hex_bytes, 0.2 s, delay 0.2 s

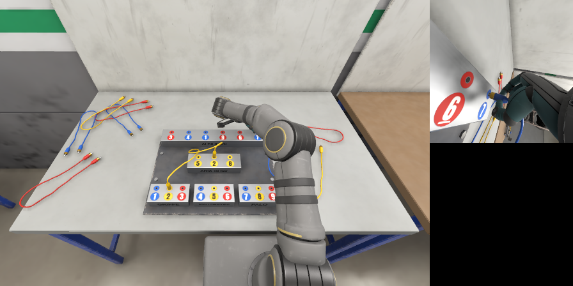R 187 585 563, 61 70 -36, 51 -1 86, 2, tips 14 28 89, 15 48 92, 5 38 53. Base. Head 0 50. Camera 651, 0 77 64, 100 0 0

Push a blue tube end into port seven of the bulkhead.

800800800800800800FFF800800800800800800800800800800800800800800
